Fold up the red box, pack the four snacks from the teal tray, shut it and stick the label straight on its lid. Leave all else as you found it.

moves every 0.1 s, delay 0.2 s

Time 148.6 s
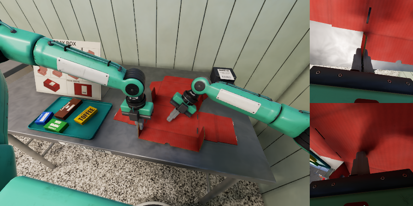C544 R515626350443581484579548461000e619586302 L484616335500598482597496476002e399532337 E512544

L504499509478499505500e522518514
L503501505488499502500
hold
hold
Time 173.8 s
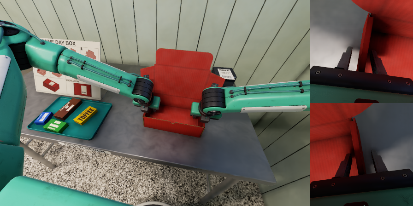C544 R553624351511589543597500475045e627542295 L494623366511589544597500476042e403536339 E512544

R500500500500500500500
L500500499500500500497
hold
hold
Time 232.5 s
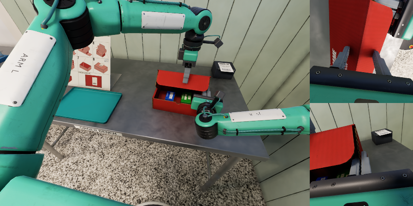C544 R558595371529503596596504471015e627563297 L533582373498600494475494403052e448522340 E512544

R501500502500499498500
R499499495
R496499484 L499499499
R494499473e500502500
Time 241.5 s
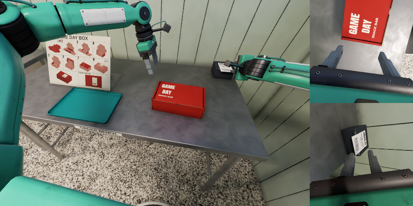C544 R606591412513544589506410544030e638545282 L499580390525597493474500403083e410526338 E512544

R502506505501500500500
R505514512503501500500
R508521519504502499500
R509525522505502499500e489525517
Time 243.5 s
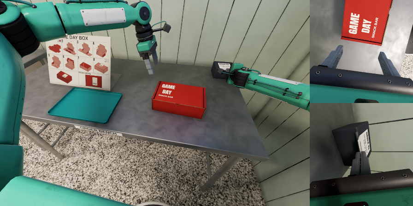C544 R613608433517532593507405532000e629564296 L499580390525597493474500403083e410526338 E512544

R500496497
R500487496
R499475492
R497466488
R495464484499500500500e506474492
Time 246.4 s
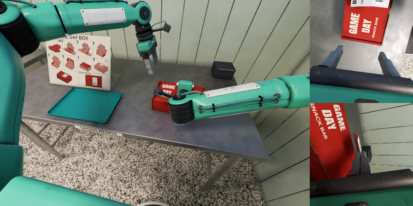C544 R533590369525529592508404528000e608550310 L499580390525597493474500403083e410526338 E512544

hold
R500503499
R501509499
R501514499
R501515499
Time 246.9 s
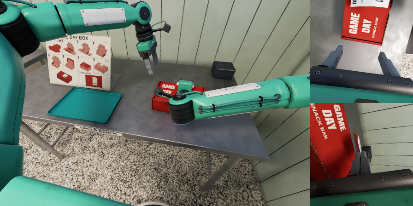C544 R533591369525529592508404528000e608551310 L499580390525597493474500403083e410526338 E512544

R500514498501500500500
R500513497
R499512496502500500500
R499512495502500499500e495506503
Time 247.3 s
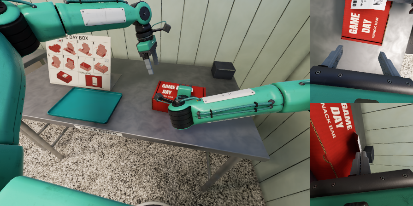C544 R533598369525529592508404528000e607555311 L499580390525597493474500403083e410526338 E512544

R499511495502500499500
R499511496503500499500
R500507497503500500512
R501500498
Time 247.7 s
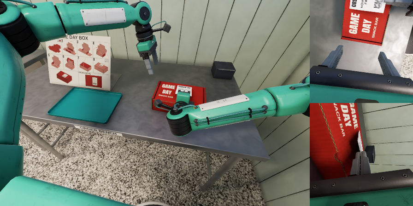C544 R533603368526526593507403525000e605558312 L499580390525597493474500403083e410526338 E512544

R501496499500500500500
R500496499
R499497493
R497496484
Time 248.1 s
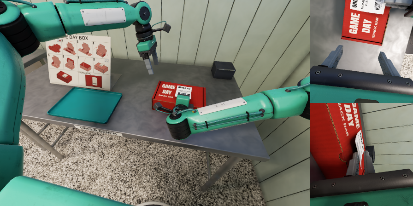C544 R533604368526524594506403523012e605558312 L499580390525597493474500403083e410526338 E512544

R498494477499499500503 L505502497501500501500
R503491473497498500500e510494495 L514508494501500503500
R518486475493495501510e531484482 L526515491501500505500
R537482482488492501500e556474463 L536521489502500507500
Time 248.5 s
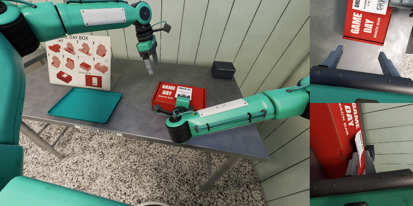C544 R532602361525525594506403525015e607557312 L500581389524597494474500403083e413526339 E512544

R550478488485489502510e573469442 L542524487503500508500
R554478489484488502500e574472428 L543525486503500508500
R552477488483488501510 L542525486502500508500
R551476488483488501500 L541524487502500508500e554506504
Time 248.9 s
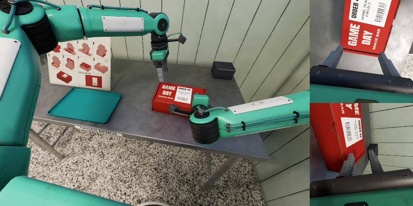C544 R547595354512542590504409542035e632546290 L515591385514599496474500403083e429526342 E512544

R545478489486489502505 L537526488502501507500e550507502
R536482490489491502500 L530526490502501506500
R522489494493494501500 L518526493502500504500
R508495498 L507523497
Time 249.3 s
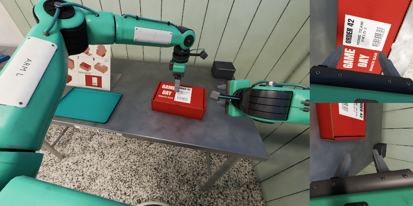C544 R567586349497560580497420560050e650541260 L531602380503600499473500404083e448529343 E512544

R500498500499500500500 L500515499
hold
L498502499
L498494499
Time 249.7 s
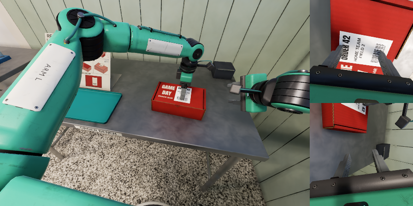C544 R571584348493564577495423564050e652541256 L536609379501600501474501404083e452531344 E512544

L498490499498500501460
L498490499499500500460
R498498498 L499495499500500500460
L499500499500500500469e505501500
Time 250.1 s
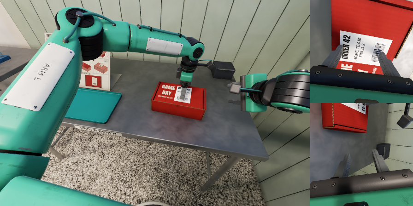C544 R571584348493564576495423564050e652541256 L535607379500600500474500404066e451530343 E512544

L499506499e504503500
L499511499e503507502
L498511499e502507502
hold
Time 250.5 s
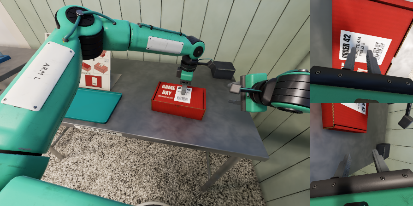C544 R571584348494564577495423564050e652540256 L535608379500600500474500404024e452531343 E512544

L498499499
L498489499
L496475500499500500505
L492463501499500498500e491486496
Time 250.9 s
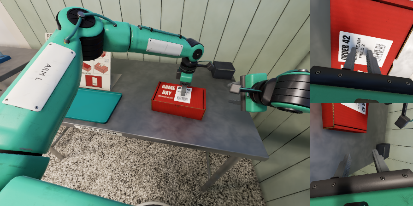C544 R571584348494564576495423564050e652541256 L535608379500600500474500404024e451530343 E512544

L483461503499500497521e481484496
L471465507499500495500e468488498
L463469510498500493520e458493499
L459472511498500493500e455496497
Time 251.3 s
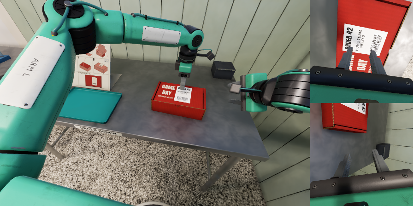C544 R571584348494564577495423564050e652541256 L530594380503600499473500404049e442524342 E512544

L459472510498500493520e457498496
L459472509498500493500e459499495
L463474509498500493512e464500494
L470480507498500495500
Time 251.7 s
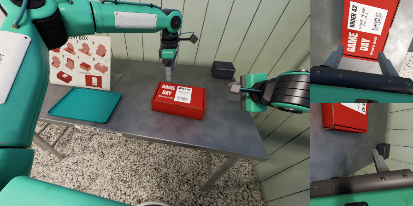C544 R571584348494564576495423564050e652541256 L514582385514599496473500404088e423522340 E512544

L481488504499500497500
L492494501
hold
hold
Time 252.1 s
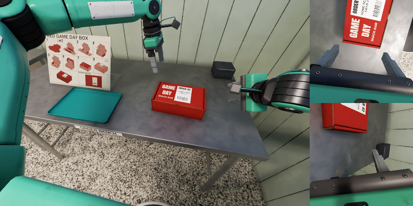C544 R571584348494564577495423564050e652541256 L503575388520598495473500404100e415522338 E512544

hold
hold
hold
L499499499
R499500500
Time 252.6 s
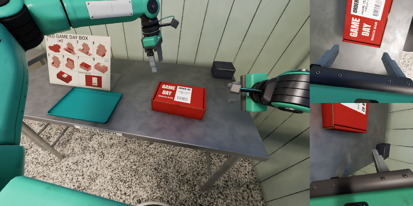C544 R571584348494564577495423564050e652541256 L503575388520598495473500404100e415522338 E512544

hold
hold
hold
hold
hold
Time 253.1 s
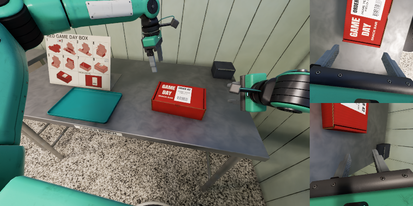C544 R571584348494564576495423564050e652541256 L503575388520598495473500404100e415522338 E512544

hold
hold
hold
hold
